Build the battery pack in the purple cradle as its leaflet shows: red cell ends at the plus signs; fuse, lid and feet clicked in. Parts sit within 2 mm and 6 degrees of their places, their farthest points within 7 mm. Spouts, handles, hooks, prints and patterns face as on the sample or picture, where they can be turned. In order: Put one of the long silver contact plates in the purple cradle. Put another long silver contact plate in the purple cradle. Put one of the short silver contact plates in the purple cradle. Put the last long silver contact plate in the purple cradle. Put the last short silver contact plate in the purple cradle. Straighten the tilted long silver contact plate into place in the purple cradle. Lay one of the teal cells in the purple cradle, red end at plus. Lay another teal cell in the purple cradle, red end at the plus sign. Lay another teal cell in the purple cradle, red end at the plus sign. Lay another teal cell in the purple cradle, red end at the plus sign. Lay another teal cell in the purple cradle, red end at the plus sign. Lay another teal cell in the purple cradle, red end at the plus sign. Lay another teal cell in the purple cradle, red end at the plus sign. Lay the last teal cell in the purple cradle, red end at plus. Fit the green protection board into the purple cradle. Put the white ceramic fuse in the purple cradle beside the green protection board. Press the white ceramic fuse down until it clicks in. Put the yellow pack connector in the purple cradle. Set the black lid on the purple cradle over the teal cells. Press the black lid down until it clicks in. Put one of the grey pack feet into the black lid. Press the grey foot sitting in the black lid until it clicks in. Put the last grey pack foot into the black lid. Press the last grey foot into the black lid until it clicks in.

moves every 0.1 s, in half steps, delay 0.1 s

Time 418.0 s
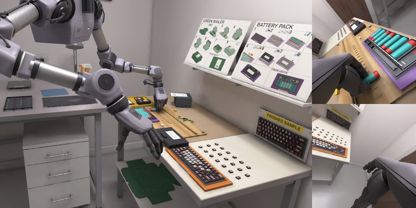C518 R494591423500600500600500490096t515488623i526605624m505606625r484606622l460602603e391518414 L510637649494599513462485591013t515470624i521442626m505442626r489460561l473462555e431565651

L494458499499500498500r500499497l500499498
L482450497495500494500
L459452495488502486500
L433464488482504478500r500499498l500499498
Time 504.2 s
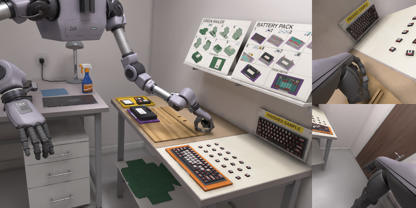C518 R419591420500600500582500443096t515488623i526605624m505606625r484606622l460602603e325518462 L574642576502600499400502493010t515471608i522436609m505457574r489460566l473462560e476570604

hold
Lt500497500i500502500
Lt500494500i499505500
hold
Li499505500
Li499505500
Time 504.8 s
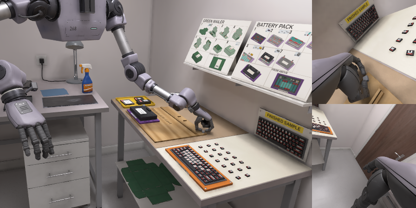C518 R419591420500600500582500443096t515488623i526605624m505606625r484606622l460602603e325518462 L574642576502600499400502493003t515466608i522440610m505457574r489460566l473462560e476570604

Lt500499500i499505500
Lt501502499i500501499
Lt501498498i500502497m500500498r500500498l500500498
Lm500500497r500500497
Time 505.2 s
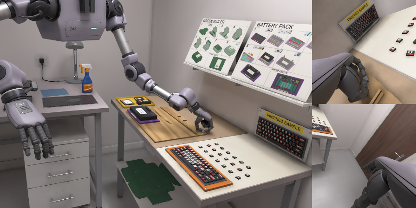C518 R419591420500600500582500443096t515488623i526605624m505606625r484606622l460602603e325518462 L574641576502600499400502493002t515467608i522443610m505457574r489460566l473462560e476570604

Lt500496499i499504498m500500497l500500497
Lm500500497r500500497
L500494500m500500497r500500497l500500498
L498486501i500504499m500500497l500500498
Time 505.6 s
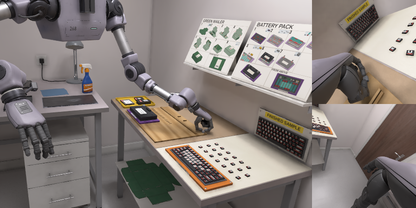C518 R419591420500600500582500443096t515488623i526605624m505606625r484606622l460602603e325518462 L574641576502600499400502493002t515467608i522443609m505457570r489460563l473462557e476570604

L497468503m500500497r500500497l500500498
L491452505500504500500m500500497l500500498
L473446515500512500500
L451452525500522500500t501495499i500505498m500499498r500499498l500499498
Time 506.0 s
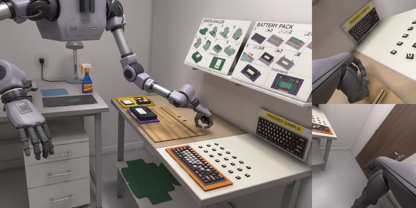C518 R419591420500600500582500443096t515488623i526605624m505606625r484606622l460602603e325518462 L572634576503600499400503495002t515467608i522444610m505457567r489460559l473462554e471573609

L431468536501530502500
L421484542501536502500
L413494546500538500500t501495498m500499499r500498499l500499499
L410500549500540500500
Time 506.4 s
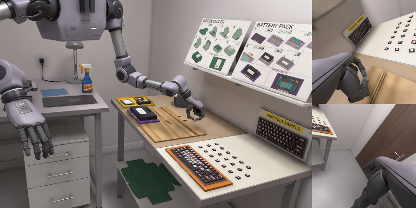C518 R419591420500600500582500443096t515488623i526605624m505606625r484606622l460602603e325518462 L557628584502600499402502518002t515467609i522444610m505456565r488459558l473461553e456577625

L408502548500540500500
L412502547498540501500
L412502547498540501500
L409502550500540500500
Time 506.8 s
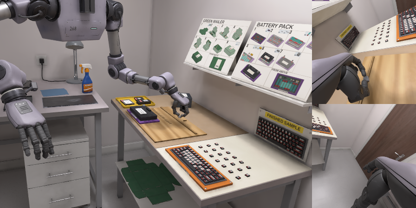C518 R419591420500600500582500443096t515488623i526605624m505606625r484606622l460602603e325518462 L538627594502600499411503545002t515467609i522444610m505455565r488457557l472461552e443574647

L409502547498540501500
L411502546498540501500
L410502549498540501500
L415504548498538501500
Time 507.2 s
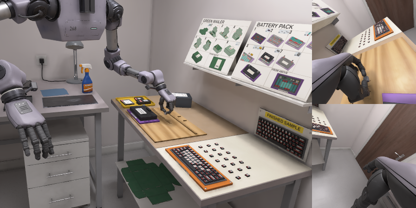C518 R419591420500600500582500443096t515488623i526605624m505606625r484606622l460602603e325518462 L519627604502600498428503569002t515467609i522444610m505455565r488457557l472461552e434562669

L433510538498530501500
L452516527500522500500
L475514513500512500500
hold
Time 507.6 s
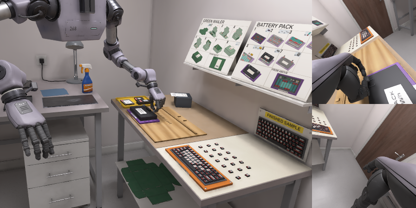C518 R419591420500600500582500443096t515488623i526605624m505606625r484606622l460602603e325518462 L505630611502600498443503582002t515467609i522444610m505455565r488457557l472461552e431554679

L501502502
hold
hold
L501506502500498503500
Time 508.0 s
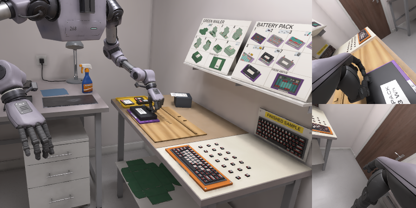C518 R419591420500600500582500443096t515488623i526605624m505606625r484606622l460602603e325518462 L505630611502600497444503583002t515467609i522444610m505455565r488457557l472461552e432554679

L501512502498498504500
L502510499
L502506496
L500504497
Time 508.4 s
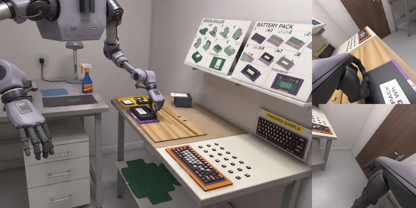C518 R419591420500600500582500443096t515488623i526605624m505606625r484606622l460602603e325518462 L506632611500600497443503582002t515467609i522444610m505455565r488457557l472461552e432555678

L498504501
L498504501
hold
hold
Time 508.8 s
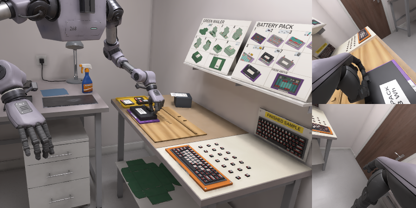C518 R419591420500600500582500443096t515488623i526605624m505606625r484606622l460602603e325518462 L506632611500600496443503582002t515467609i522444610m505455565r488457557l472461552e432555678

Lt500497499i500502499
Lt500500501i500501500
Lt500501500i500499500
hold
Lt500502500i500498500
Lt500502500i500498500
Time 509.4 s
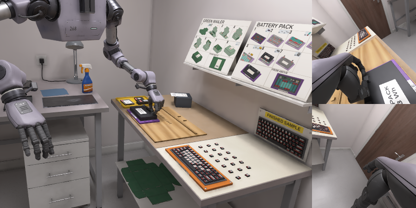C518 R419591420500600500582500443096t515488623i526605624m505606625r484606622l460602603e325518462 L505632611500600497443503582004t515468609i522443610m505455565r488457557l472461552e432555677

Lt500504500i500496500
Lt500503500i500496500m500500502r500501501l500500501
Lt500501500m500501505r500502505l500501504
Lt500499500m500500506r500501505l500502505
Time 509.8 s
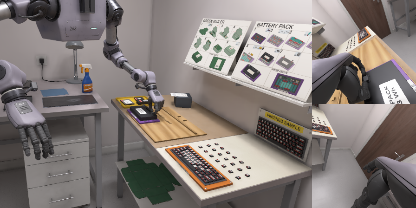C518 R419591420500600500582500443096t515488623i526605624m505606625r484606622l460602603e325518462 L505633611500600497443503582009t515471609i522438610m505455566r488458558l472461553e432555677

Lm500500506r500501506l500502505
Lm500501505r500501505l500501504
L500494500t500499500
L500488500
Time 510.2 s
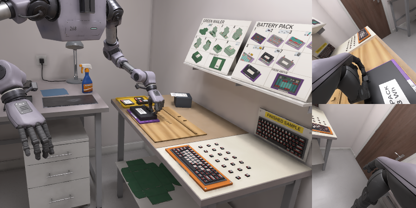C518 R419591420500600500582500443096t515488623i526605624m505606625r484606622l460602603e325518462 L505632611500600497443503582008t515470609i522438610m505457573r489460565l473463559e432555678

L500488500m500500501
L500492500
hold
hold
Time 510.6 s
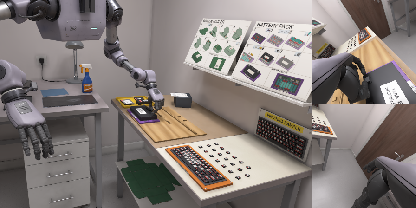C518 R419591420500600500582500443096t515488623i526605624m505606625r484606622l460602603e325518462 L505630611500600497443503582007t515469609i522438610m505457574r489460566l473463559e432554679

hold
Lt500497500i499504500
Lt500495500i499506500
hold
Lt500496499i499506499
Li499506499
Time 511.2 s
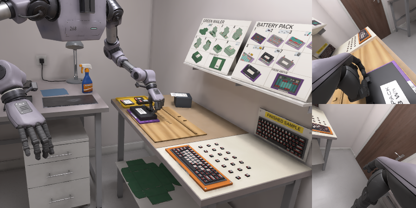C518 R419591420500600500582500443096t515488623i526605624m505606625r484606622l460602603e325518462 L505630611500600497443503582000t515465609i522444610m505457574r489460566l473463559e432554679

Lt500498500i499506500
Lt500497500i500504500
Lt500497500
L497502500503500500500t500496500
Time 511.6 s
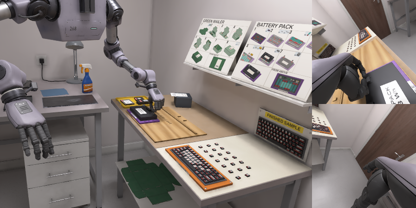C518 R419591420500600500582500443096t515488623i526605624m505606625r484606622l460602603e325518462 L505630611500600497443503582000t515462608i521450610m505457574r489460566l473463559e432554679

L496504501506500501500t500496500
L494508499506500501500t500500499i500501499
L497510497t501498498i500503498m500500498r500500499l500500499
L500510497m500500497r500500497l500500498
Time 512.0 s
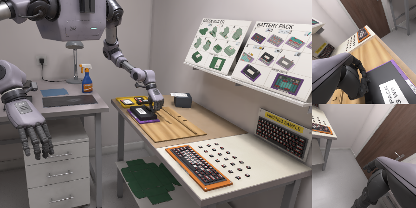C518 R419591420500600500582500443096t515488623i526605624m505606625r484606622l460602603e325518462 L504632611500600500443500582000t515461608i521449610m505457574r489460566l473463559e431556676

Lt501496499i500504498m500500497
Lt501493498i499506497m500500497r500500497l500500497
Lt501492497i499508496m500500497r500500497
Lm500500497l500500498
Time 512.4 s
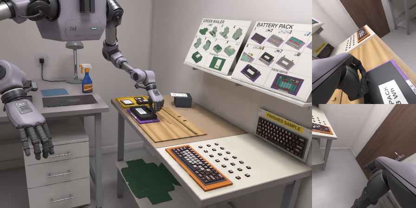C518 R419591420500600500582500443096t515488623i526605624m505606625r484606622l460602603e325518462 L505632611500600500443500582000t515460608i521451609m505456570r489460562l473462556e431556676

L498510501m500500497r500500497l500500498
L496516501m500500497r500499497l500500498
L496524501m500500497l500499498
L494532502m500500497r500499498l500499498
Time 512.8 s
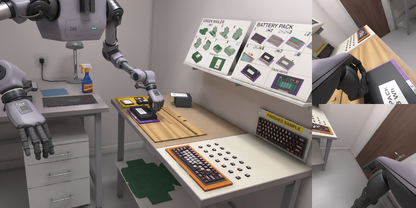C518 R419591420500600500582500443096t515488623i526605624m505606625r484606622l460602603e325518462 L505632610500600499443501582000t515460607i521451608m505456567r488459559l473462554e430557675

L494532502i500506497m500500497r500499498l500499498
Lm500499498
L493526504r500499499l500499499
L494518505m500499499r500499499
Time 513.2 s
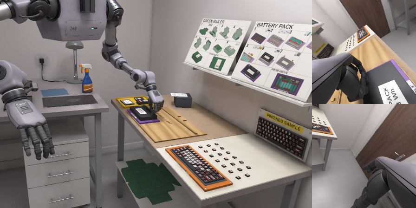C518 R419591420500600500582500443096t515488623i526605624m505606625r484606622l460602603e325518463 L505633610500600499443501582000t515461605i521453606m505456563r488458556l473461552e430557675

L495510504l500499499
L498502504l500499499
L498500504
hold
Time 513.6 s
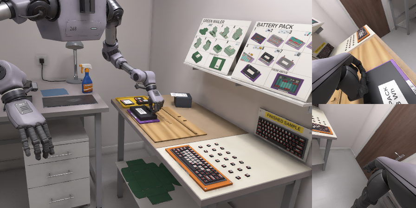C518 R419591420500600500582500443096t515488623i526605624m505606625r484606622l460602603e325518462 L505632610500600500443500582000t515460607i521452608m505455563r488457556l472460551e431556676

L498502501
L498502501
hold
L498488501t502495498i500504497m500500501r500500501l500500501
L498464501t502506500i501492500m500501505r500501504l500501504
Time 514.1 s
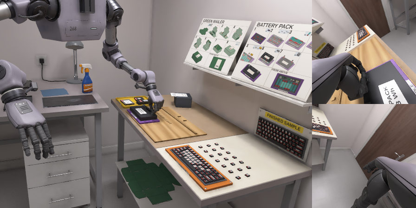C518 R419591420500600500582500443096t515488623i526605624m505606625r484606622l460602603e325518462 L505632611500600500443500582000t514459607i521452609m505455563r488457556l472460551e431556677

L501438502t501517501i502479501m500501509r500501505l501503506
L503424500t501520501i502476501m500499508r500503507l500501505
L501422502t500516501m500500506r500502507l500501505
L500434500m500500504r500501505
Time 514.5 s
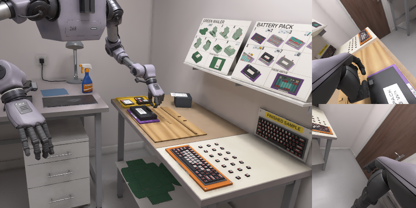C518 R419591420500600500582500443096t515488623i526605624m505606625r484606622l460602603e325518462 L505619611500600500443500582017t516476608i523431610m505456571r489460562l473462556e438544687

L499452498t500503500
L499480498
Ll500500501
hold
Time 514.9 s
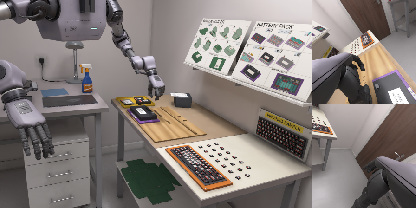C518 R419591420500600500582500443096t515488623i526605624m505606625r484606622l460602603e325518462 L505611611500600500443500582024t516480608i523426609m505456574r489460566l473462559e444537692

hold
hold
hold
hold
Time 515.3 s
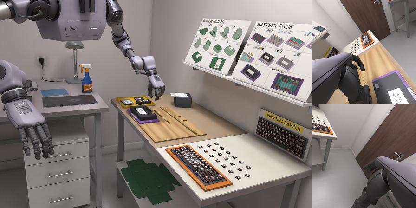C518 R419591420500600500582500443096t515488623i526605624m505606625r484606622l460602603e325518462 L505611611500600500443500582025t516481608i523426609m505456574r489460566l473462560e444537692

hold
hold
hold
hold
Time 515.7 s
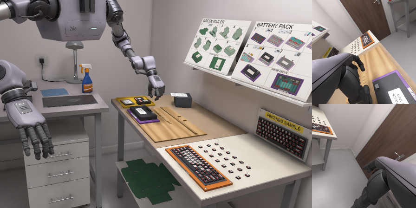C518 R419591420500600500582500443096t515488623i526605624m505606625r484606622l460602603e325518462 L505611611500600500443500582025t516481608i523426609m505456574r489460566l473462560e444537692

done
